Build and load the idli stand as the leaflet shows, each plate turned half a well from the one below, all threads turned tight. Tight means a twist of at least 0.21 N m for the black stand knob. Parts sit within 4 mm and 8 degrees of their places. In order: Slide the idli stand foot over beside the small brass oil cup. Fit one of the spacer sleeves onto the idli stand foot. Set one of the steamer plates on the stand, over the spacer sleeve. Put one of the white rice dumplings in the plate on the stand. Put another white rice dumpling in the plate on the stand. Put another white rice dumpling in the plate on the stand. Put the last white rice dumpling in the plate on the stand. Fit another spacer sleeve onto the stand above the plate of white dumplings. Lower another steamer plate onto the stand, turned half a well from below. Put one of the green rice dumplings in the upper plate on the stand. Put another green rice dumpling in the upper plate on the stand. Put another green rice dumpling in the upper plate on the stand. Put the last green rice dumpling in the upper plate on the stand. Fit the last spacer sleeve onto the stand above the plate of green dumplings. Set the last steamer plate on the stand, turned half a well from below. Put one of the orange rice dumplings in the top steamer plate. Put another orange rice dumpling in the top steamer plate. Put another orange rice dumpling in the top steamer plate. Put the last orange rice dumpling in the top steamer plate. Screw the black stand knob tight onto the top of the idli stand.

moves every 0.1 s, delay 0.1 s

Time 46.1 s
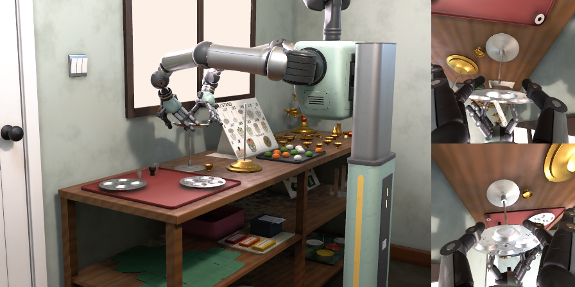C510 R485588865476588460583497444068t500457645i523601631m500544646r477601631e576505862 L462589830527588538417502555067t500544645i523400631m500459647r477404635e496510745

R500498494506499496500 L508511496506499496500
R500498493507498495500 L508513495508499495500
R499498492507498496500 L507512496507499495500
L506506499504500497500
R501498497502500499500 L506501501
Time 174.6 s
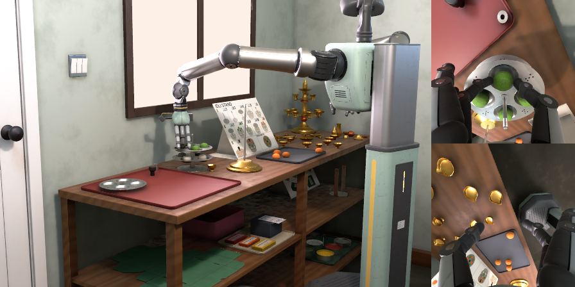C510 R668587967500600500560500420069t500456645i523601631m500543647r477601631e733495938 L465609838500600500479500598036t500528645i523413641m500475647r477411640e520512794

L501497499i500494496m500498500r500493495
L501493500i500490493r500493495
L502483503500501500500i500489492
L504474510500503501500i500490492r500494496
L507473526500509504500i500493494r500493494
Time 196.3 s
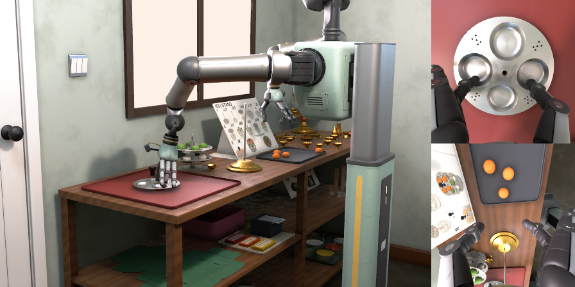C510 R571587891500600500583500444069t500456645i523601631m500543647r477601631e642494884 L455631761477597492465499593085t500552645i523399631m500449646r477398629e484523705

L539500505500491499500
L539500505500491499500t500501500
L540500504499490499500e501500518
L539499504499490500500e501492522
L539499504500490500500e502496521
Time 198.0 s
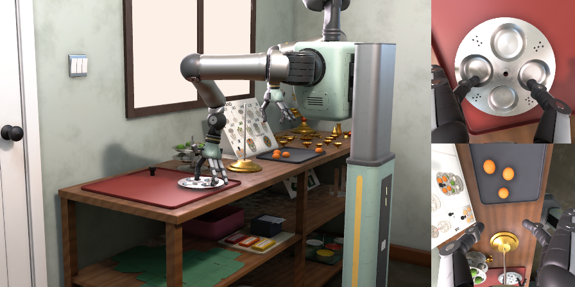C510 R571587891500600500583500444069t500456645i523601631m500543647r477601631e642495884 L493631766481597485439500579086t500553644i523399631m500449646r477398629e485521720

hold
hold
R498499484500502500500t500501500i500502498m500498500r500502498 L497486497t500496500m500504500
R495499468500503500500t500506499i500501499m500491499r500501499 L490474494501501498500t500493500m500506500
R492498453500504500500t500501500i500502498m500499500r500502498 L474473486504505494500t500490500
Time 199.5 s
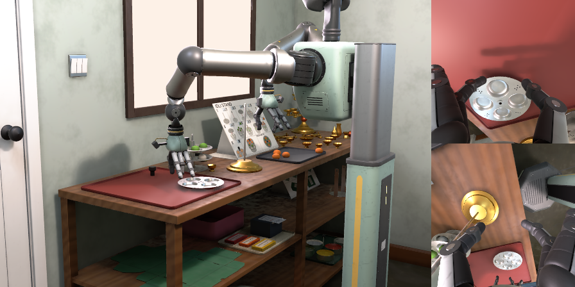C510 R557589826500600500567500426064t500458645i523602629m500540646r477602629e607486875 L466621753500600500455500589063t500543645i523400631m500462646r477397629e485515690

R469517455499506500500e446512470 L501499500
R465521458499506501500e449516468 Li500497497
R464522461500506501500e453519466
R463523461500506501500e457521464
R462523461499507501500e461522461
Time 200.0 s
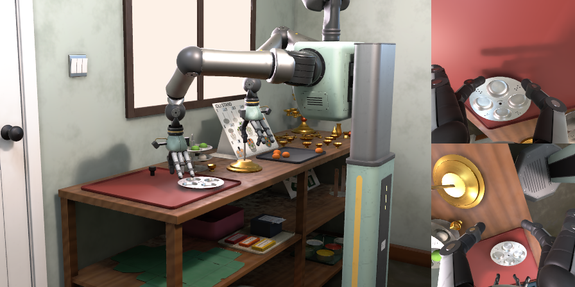C510 R538599803501600500558500418065t500458645i523602629m500540646r477603629e577492858 L466621753500600500455500589065t500543645i523400631m500460646r477398630e485515690

R462523462499507501500
R463523462500506501500
R464522464500506501500
R466523466500506501500
R476522475500504501500
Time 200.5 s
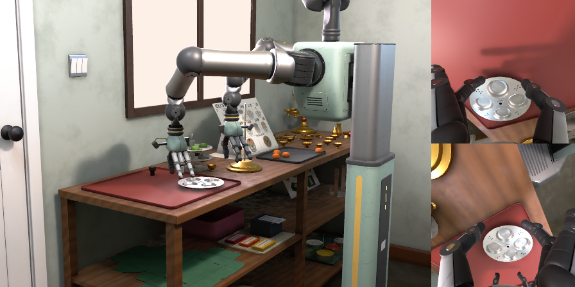C510 R517612782501600500547499412065t500458645i523602629m500540646r477603629e559505836 L466621753500600500455500589065t500543645i523400631m500460646r477398630e485515690

R487520486500502501500
R495512495
hold
hold
hold
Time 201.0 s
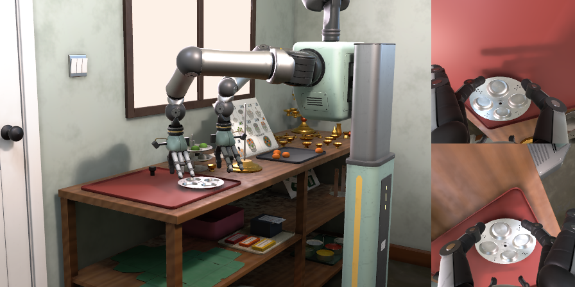C510 R511619776500600500544500410065t500458645i523602629m500540646r477603629e554512826 L466621753500600500455500589065t500543645i523400631m500460646r477398630e485515690

R501499500
hold
hold
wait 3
R502499501 L503498501
L503498502
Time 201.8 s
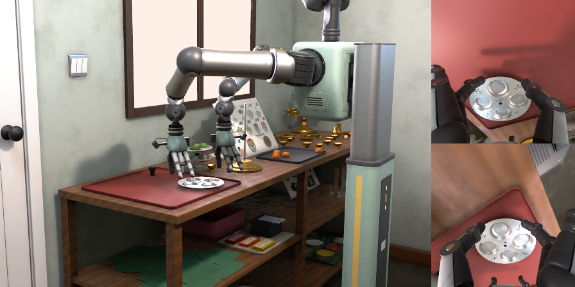C510 R511619776500600500544500410065t500458645i523602629m500540646r477603629e554512826 L466621753500600500455500589065t500543645i523400631m500460646r477398630e485515690

R501499501
hold
hold
R501510500499501500500 L502509501499501499500
R501520500498501499500 L503519502498502499500
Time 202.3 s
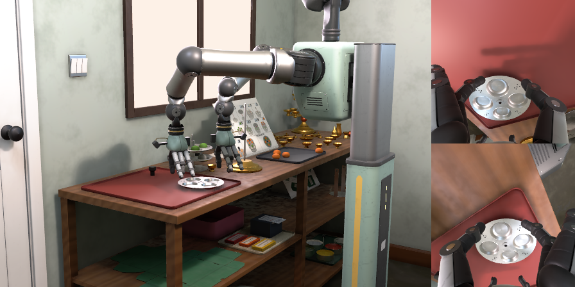C510 R511620776500600500544500410065t500458645i523602629m500540646r477603629e554512826 L466621753500600500455500590065t500543645i523400631m500460646r477398630e485514690

R500522500 L503521502
R499518499e497510493 L504518502
R500514499 L504513501e500504509
R500509498 L504509500e499502507
R500506499 L503505501e498504505
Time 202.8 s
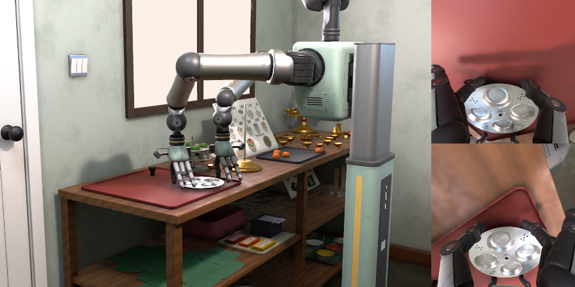C510 R510630776501600498544498410065t500458645i523602629m500540646r477603629e553519824 L468631754501600498457502590065t500543645i523400631m500460646r477398630e484519695

R499504500 L503504501
R497501499 L504501502
R496499498 L507501503
R496499497500500501500 L507501503499500499500
R497499498499500502500 L507500502500500497500
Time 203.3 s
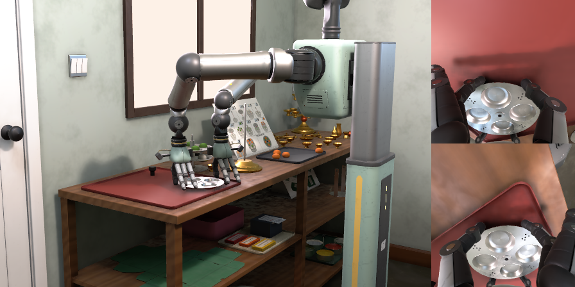C510 R508631775501600498544498410065t500458645i523602629m500540646r477603629e552520821 L469633755501600499457501590065t500542645i523400631m500460646r477398630e484520696

R498498499497500505500 L506500501502500495500
R499497499496500508500 L505498501503500492500
R499495498495500510500 L505497502504501490500m500502500
R499494498494500511500m500499501 L504496502505501489500
R499495498494500511500 L504495502505500489500
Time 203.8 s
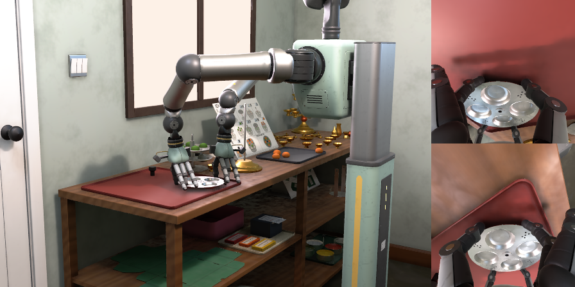C510 R508631775490599493543498410066t500457645i523602629m500541646r477603629e554520828 L470632755512599504457502590067t500543645i523400631m500458646r477398630e484520694

R499495498494500512500 L505495502506500489500t500499500i500498498
R499495498494500512500t500501501 L505496502506501489500i500499499r500501500
R499496499494500511500m500498500 L504497501505501489500
R499496499494501511500t500502501 L503497502505500489500i500499499
R499496499494501512500t500501500i500499501r500499501 L503497502505500489500r500498498
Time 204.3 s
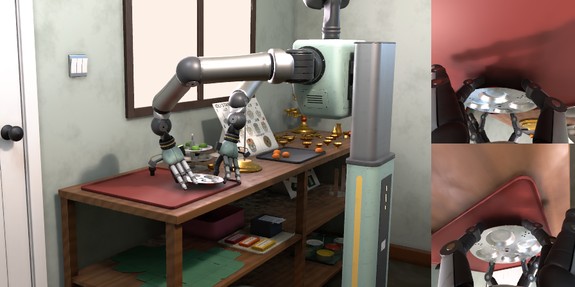C510 R508630775471594483543498410066t500457645i523602629m500542647r477603629e559521840 L470631755532594513457502590067t500543645i523401632m500459646r477402633e485522693

R499495499495500512500i500498502r500498502 L504496501506500489500
R499495499495500511500r500497503 L504496501505500489500
R499495499495500509500i500498502 L504496501504501491500
R500495500496500507500i500499500r500499501 L503495501503501493500
R500490500 L503489501502500497500
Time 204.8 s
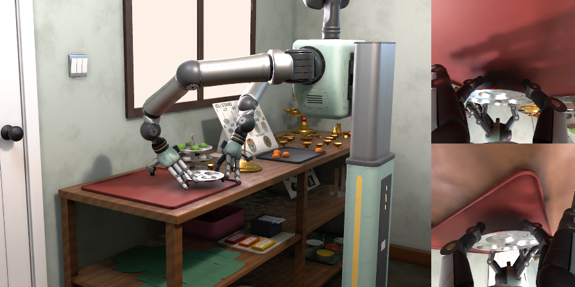C510 R507628774454586476543498410065t500458645i523600631m500541647r477600631e565524850 L471629756548585521457502590067t500543645i523402633m500459646r477403634e484525696

R501484499500500500500t500501500 L503483500500500501500
R500478499502500496500 L502478499498500505500t500498500
R501476500503499493500 L501476500497500507500
R500474505503499495500 L501474505497499505500
R499473512e504477503 L500473511
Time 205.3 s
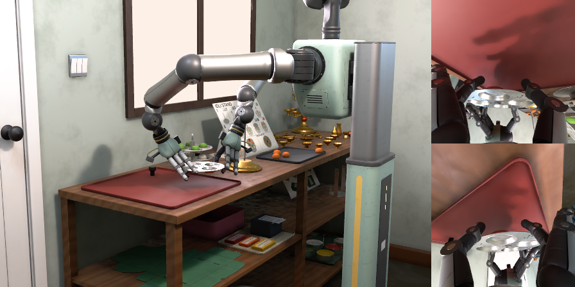C510 R506618774458588477544498410065t500458645i523596635m500541647r477600631e565518850 L471620756544588519457502590066t500542645i523402633m500459646r477403634e485520692

R496474524500497499500e513478514 L500474520500497500500e499490510
R494474534500494500500e519480521 L499474526500494500500
R492474538500493500500 L499475530500493500500
R493478538500494500500 L500479530500494500500
R492478538500494500500 L498478530500494500500
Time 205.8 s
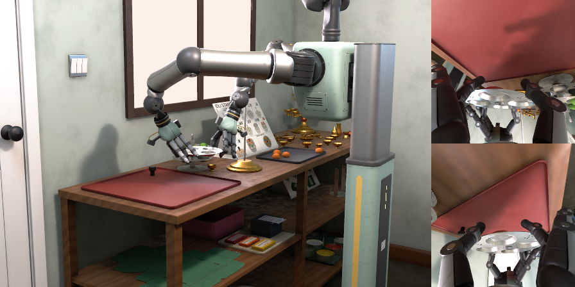C510 R503605790461588475551498414065t500458645i523596635m500541647r477600631e573507858 L470607768542588522449502586065t500542645i523402633m500459646r477403634e484515696

R491478538500493500500 L499478531500493500500
R491478539500493500500 L499479532500493500500
R491479539500494500500 L499480532500494500500
R491482541500494500500e514488508 L499482534500494500500
R491484542500493500500e510491505 L500485534500493500500
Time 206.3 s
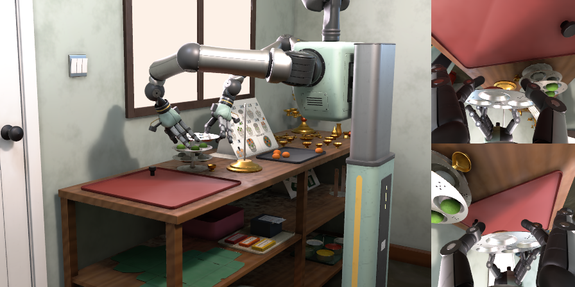C510 R499595810464588470561498421065t500458645i523596635m500541647r477600631e584501867 L468596785539588527439503579065t500542645i523402633m500459646r477403634e484512705

R490487542500493500500e507495504 L500488535500493500500
R490490543500494500500 L499491536500493500500
R490493543500494500500 L499494538500494500500
R489495544500493500500 L499497538500494501500
R489497543500494500500 L500498538501493501500
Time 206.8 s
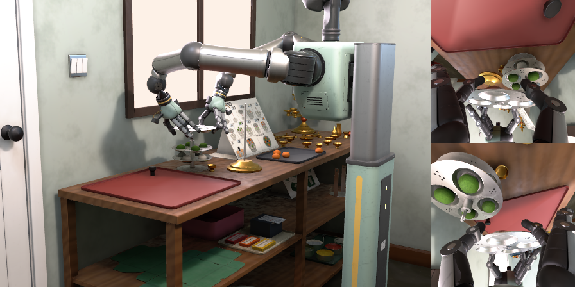C510 R494590833468588465571498429065t500458645i523596635m500541647r477600631e588498870 L466591804536588531430503571065t500542645i523402633m500459646r477403634e486511720

R489498543501494500500 L500499538501493500500
R490498542501494500500 L500500537500494500500
R490499540500494500500 L500500535500494501500
R491499533500495500500 L501500530500495501500
R493499524501496500500 L501499523501496500500
